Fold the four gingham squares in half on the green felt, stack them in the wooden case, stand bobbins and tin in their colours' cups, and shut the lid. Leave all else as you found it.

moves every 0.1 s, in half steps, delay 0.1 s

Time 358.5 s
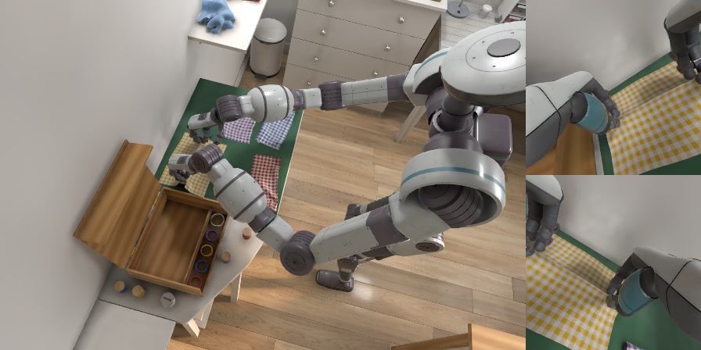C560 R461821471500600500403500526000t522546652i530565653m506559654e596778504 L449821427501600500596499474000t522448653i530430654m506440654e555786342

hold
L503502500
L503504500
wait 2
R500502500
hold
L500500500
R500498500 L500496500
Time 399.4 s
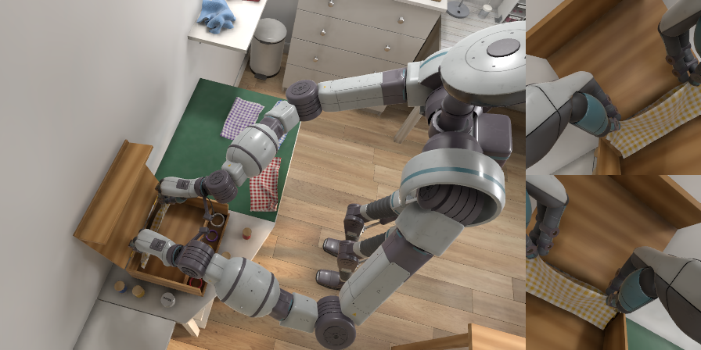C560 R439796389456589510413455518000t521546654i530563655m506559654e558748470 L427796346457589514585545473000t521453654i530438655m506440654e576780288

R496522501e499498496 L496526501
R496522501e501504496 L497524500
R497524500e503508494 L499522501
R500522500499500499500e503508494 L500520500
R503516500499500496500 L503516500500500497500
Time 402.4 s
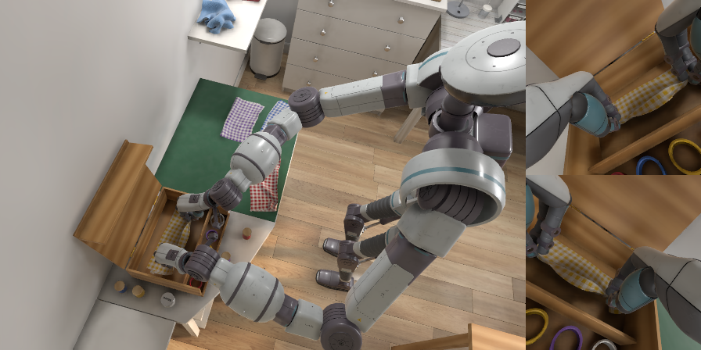C560 R459820384492600502402492521000t521546654i530563655m506559654e561754469 L448819340493600503595508470000t521453654i530437655m506439654e579778282

R500498500
hold
hold
hold
R500500500499500499500e496492501 L503502500500502497500
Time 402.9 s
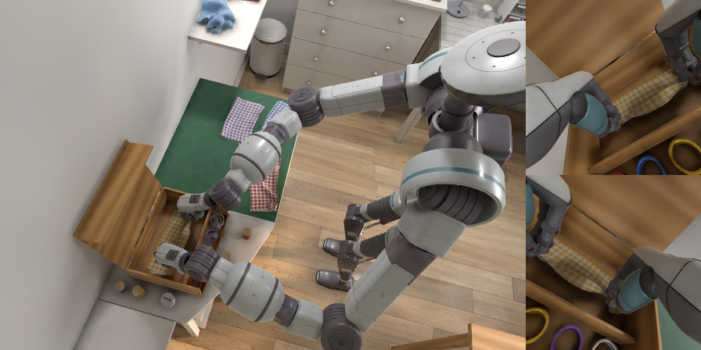C560 R459820384492600502402492521000t521546654i530563655m506559654e561754468 L447819340493600503595508470000t521453654i530437655m506439654e579778282

R501502499497500494500e492484503 L504504499498502493500
R503504500497500492500e487480502 L503504497497500492500
R504506499498500490500 L504508499497500492500
R504506499497500492500e493488499 L504508499497500492500
R503502497498500493500
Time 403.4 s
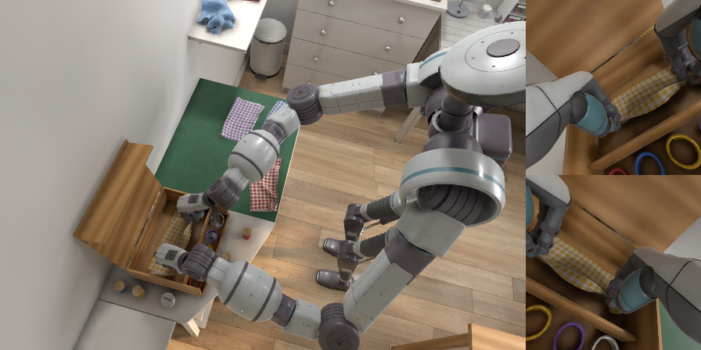C560 R460821383498600500402498521000t521546654i530563655m506559654e559751468 L449821340499600501595501470000t521453654i530437655m506439654e577777283

L500500500
L501502501499502499500
hold
L499498499
hold
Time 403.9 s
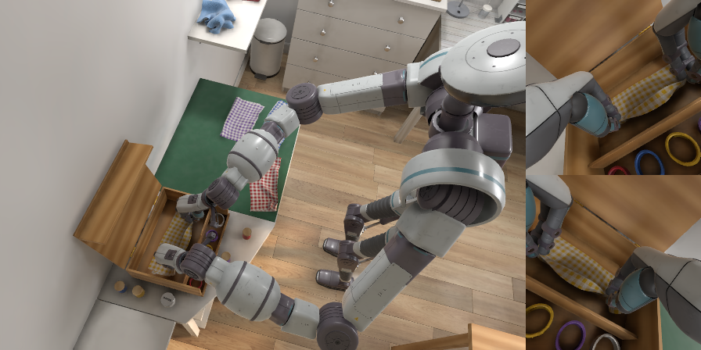C560 R460821383500600500402500521000t521546654i530563655m506559654e559750468 L449821340500600500595500469000t521453654i530437655m506439654e576776283

Rt501510497
Rt501505498i499498499m500504500 Lt501494498i500502499m500498500
Rt500497499i500511501m500513500 Lt501503499i500492500m500488500
Rt500490500i499515501m500520502 Lt501509499i500490499m500487500
Rt500489500i500516500m500516501 Lt501510500i500483501m500487500
Ri500510499m500510500 Li500486500m500490500
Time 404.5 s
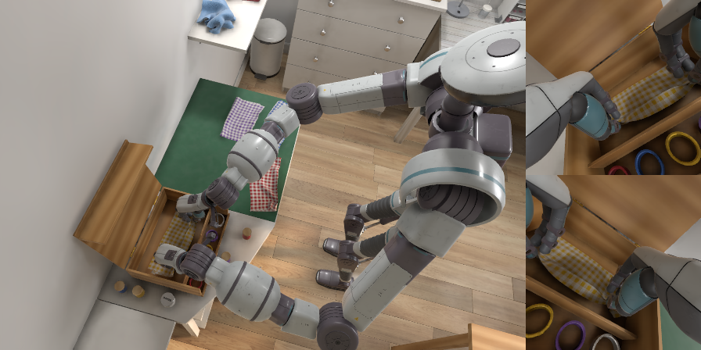C560 R460821383500600500402500521017t521539653i530576656m506577655e559750468 L449821340500600500595500469012t521460653i530428654m506427654e576776283

Rt500497500i500504499 Lt500504500i500493500m500494500
Rm500501500
hold
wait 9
R501496501 L500496500
R501492501 L501490499
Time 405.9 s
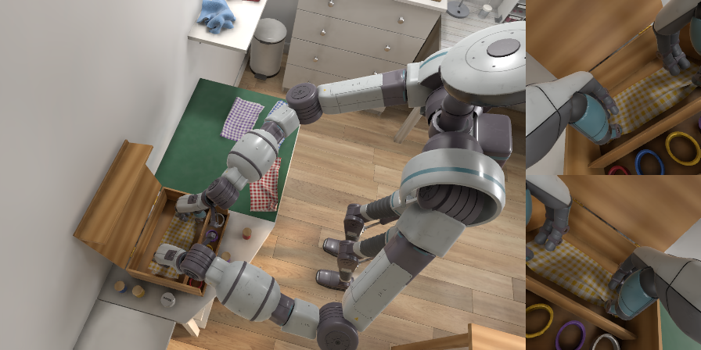C560 R460821383500600500402500521024t521536653i530580655m506580655e559750468 L449821340500600500595500469022t521463653i530421655m506421654e576776283

R501482501 L501482499500498500500
R503476503 L501476499
R503466503 L500468497
R504460504 L501460496
R504456501 L503456497
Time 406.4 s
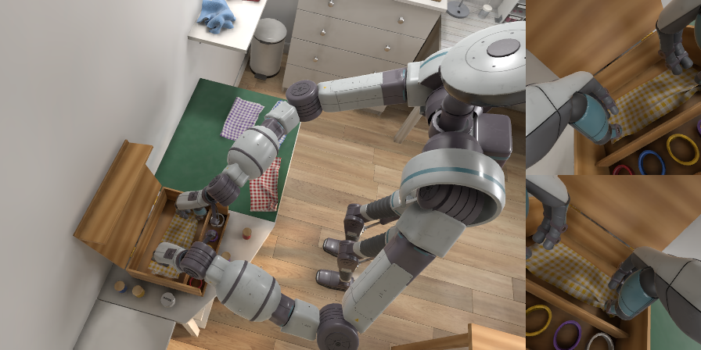C560 R461814384500600500402500521024t521536653i530580655m506580655e558748471 L449814339500600500595500470022t521463653i530421655m506421654e575774281

R504458504 L503456500
R503458503e492478514 L504458501
R503456506e492476514 L504458501
R503456503e493478513 L503456503
R504458504e495482511 L504456504
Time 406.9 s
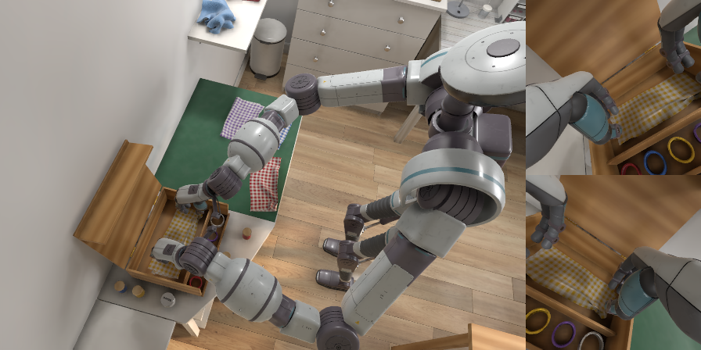C560 R462803385500600500402500521024t521536653i530580655m506580655e557743474 L450803339500600500595500470022t521463653i530421655m506421654e574771279

R504462501e495484509 L504462504
R501468501 L504470504
R500478500 L501478504
R500486500 L501486501
L500492500
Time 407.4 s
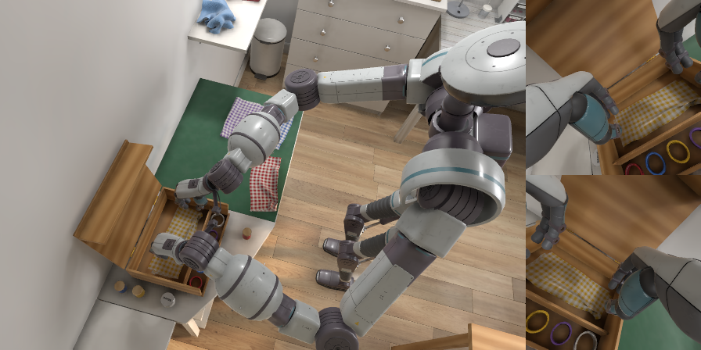C560 R463796385500600500402500521024t521536653i530580655m506580655e556740476 L451796340500600500595500470022t521463653i530421655m506421654e572769278

L500496500
hold
hold
R504498504t500497500i500503500m500504500 L504498504t500504500i500496500m500496500
R510496510t500495500i500505500m500505500 L510496510t500506500i500494500m500494500
R516494518 L516494518500498500500
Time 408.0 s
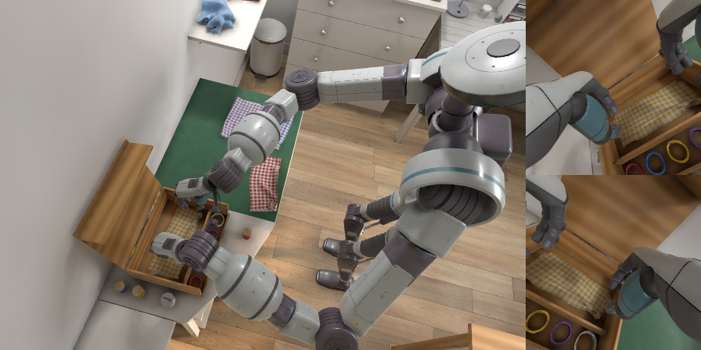C560 R463795386500600500402500521027t521535653i530581654m506582655e556740477 L452795341500600500595500470025t521465653i530419654m506419654e572769278

R523492525 L523492525
R529488533499498499500 L532490533500498500500
R536486537e515496553 L539488537500498500500
R539486543500498500500e518494559 L543488542500498500500
R543486544e520496558 L546488544500498500500
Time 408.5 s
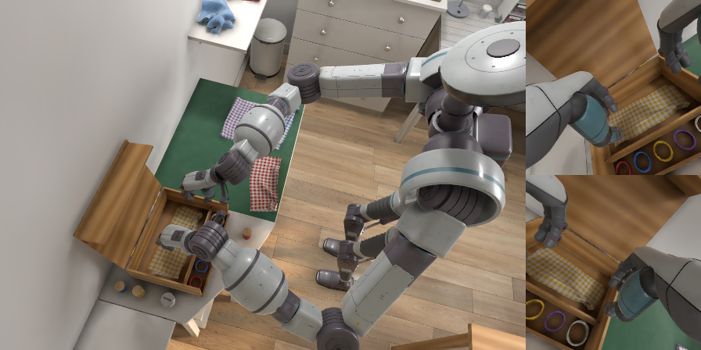C560 R470793393500600499402500520034t521531653i530585655m506585655e560740489 L459793348500600500596500472033t521469653i530415655m506415654e574771279

R543490544 L546490544500498500500
R545492543500498497500 L548492543500496500500
R545494543 L548496543
R545496543501498499500 L549498541
R546500542500498500500e528500552 L549498541501498499500
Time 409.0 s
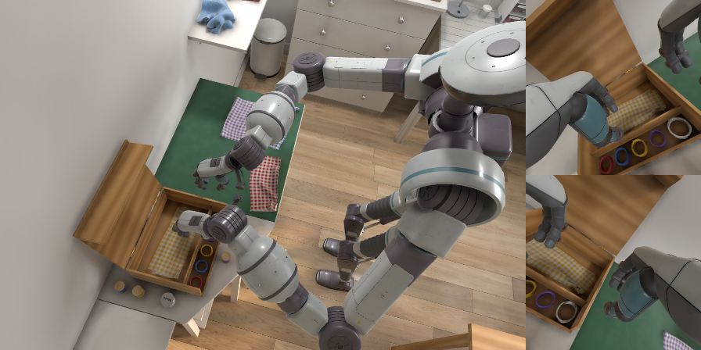C560 R481790404500600500402500519034t521531653i530585655m506585655e566742503 L471791360499600500597501474033t521469653i530415655m506415654e577775280

R546502542e529498553 L550500540
R546502542500498497500 L552502541499496499500
R547502540500496497500 L550502540
R547504540 L552504541500498500500
R549504541500498500500 L553504540501498499500
